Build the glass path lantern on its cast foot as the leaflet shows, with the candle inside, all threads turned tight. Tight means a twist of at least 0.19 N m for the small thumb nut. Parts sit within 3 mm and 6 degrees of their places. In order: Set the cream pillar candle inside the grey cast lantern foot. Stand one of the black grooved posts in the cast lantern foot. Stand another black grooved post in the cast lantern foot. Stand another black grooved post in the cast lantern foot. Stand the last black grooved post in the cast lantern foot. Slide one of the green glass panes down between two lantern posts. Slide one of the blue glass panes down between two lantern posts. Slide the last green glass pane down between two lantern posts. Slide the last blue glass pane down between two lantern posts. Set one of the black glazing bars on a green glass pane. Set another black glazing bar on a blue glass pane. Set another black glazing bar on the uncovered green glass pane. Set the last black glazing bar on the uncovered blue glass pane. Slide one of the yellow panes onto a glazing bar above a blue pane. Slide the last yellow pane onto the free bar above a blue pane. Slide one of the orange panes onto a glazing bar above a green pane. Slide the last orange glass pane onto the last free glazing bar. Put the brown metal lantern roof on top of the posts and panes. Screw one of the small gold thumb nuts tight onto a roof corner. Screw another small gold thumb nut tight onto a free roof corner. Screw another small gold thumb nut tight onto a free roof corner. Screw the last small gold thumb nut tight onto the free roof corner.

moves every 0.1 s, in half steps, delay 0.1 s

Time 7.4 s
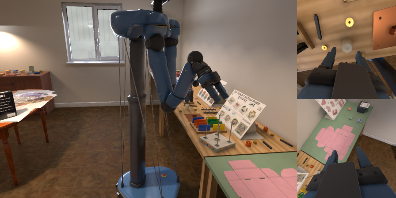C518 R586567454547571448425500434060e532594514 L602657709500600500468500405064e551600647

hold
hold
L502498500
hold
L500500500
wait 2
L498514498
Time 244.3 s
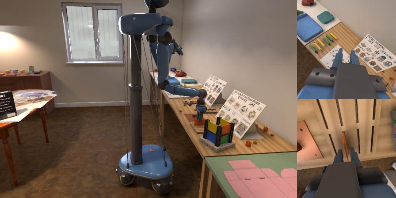C518 R607665610500600500512500401026e534595640 L598552825557565551567500426026e540586773

hold
hold
hold
hold
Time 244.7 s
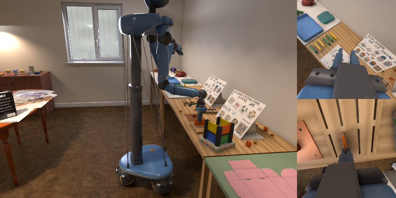C518 R607666610500600500512500401004e534595640 L598552825557565551567500426026e540586773

hold
R500482500
R498460499
R499434492498496499500
R502412478498492496500
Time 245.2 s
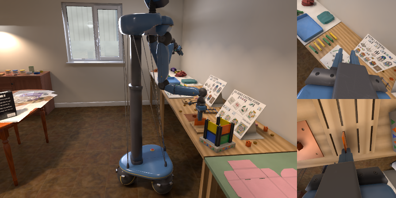C518 R607661610500600500512500401003e534595640 L598552825557565551567500426026e540586773

R506404458498488496500
R508404437500486497500
R511408421500486497500
R513416412498486496500
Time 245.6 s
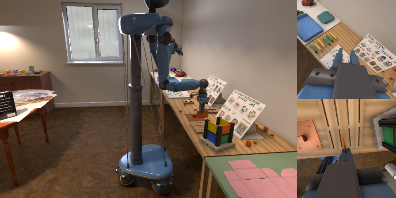C518 R608641601503600499521499402003e537595639 L598552826557565551567500426026e540586773

R515422406495486493500
R515424403492486491500
R514428402490486487500
R514434402490486487500
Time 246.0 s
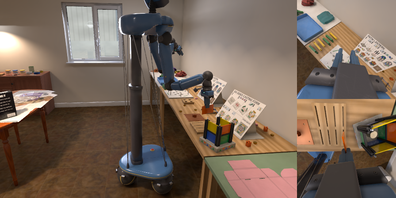C518 R611623580509600497531494405003e548593629 L598552825557565551567500426026e540586773

R511446411490488490500
R510464425495488493500
R507492451500490500500
R503514474506492505500
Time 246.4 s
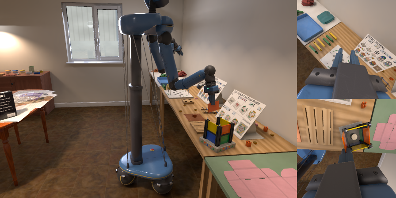C518 R614612563517598493539487409003e555589617 L598552825557565551567500426026e540586773

R502526491508496506500
R498526499506498508500
R497516503503500505500
hold
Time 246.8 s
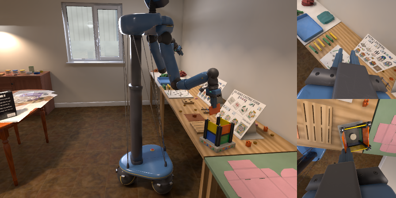C518 R614616557513599499544493410003e557588613 L598552825557565551567500426026e540586773

R499500502
hold
hold
R501510498505500504500
R501522496508498506500
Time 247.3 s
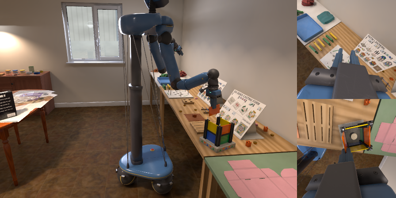C518 R614616557512599499544494410003e557588613 L598552825557565551567500426026e540586773

R500524497506498505500
R500522500505500504500
R498520499
R497516500
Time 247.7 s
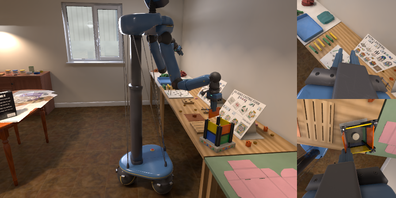C518 R614622557508600504545500410003e559587612 L598552825557565551567500426026e540586773

R497510500497500500500
R497506500497500503500
R500506500496500507500
R503508500495500509500
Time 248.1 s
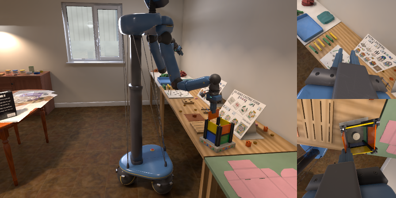C518 R614624557507600503545500410003e558587612 L598552825557565551567500426026e540586773

R504512501495500509500
R503514503496500507500
R502510501
hold
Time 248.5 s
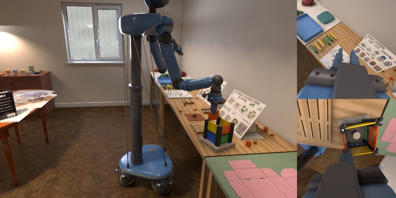C518 R615627557500600500545500410003e560587613 L598552825557565551567500426026e540586773

hold
R499516502
R500534500
R500544500
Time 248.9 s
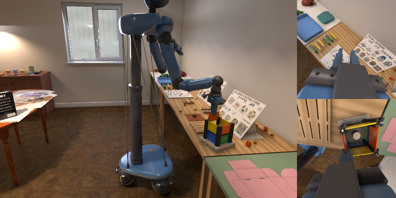C518 R615629557500600500545500410003e560587613 L598552825557565551567500426026e540586773

R500546500
R500538500
R500524500
R499510502
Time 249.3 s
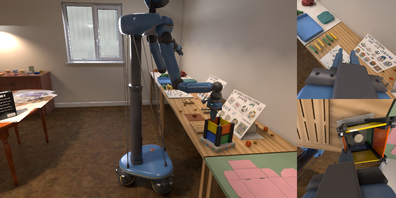C518 R615639557500600500545500410003e559587614 L598552825557565551567500426026e540586773

hold
hold
hold
R500502500500500500523
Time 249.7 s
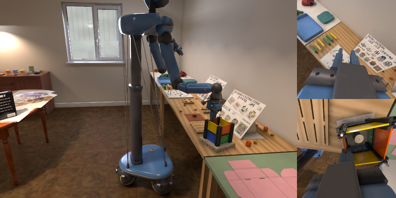C518 R615640557500600500545500410003e559588614 L598552826557565551567500426026e540586773

hold
hold
hold
hold
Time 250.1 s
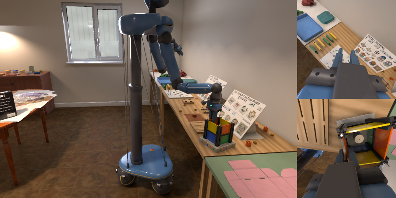C518 R615640557500600500545500410026e559588614 L598552825557565551567500426026e540586773

hold
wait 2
R498482499
R500464500
R500450500
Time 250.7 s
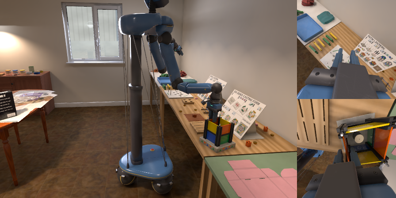C518 R615639557500600500545500410026e559588614 L598552825557565551567500426026e540586773

R500444503
R499454514500504500500
R498472534500506500500
R496490564502508501500
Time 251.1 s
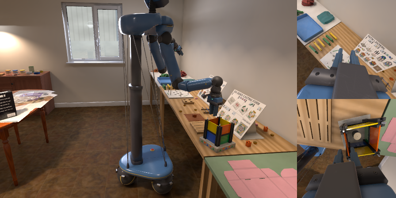C518 R615628559500600499543499410026e560587614 L598552825557565551567500426026e540586773

R496504590502510501530
R494514604500510500500
R492522613500510500500
R492528616500510500500
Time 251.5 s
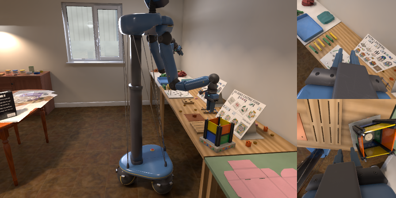C518 R614628577500600499537500407026e554592625 L598552825557565551567500426026e540586773

R492532613501510498500
R493532611503510500500
R495534613503510500500
R495534613501510498500
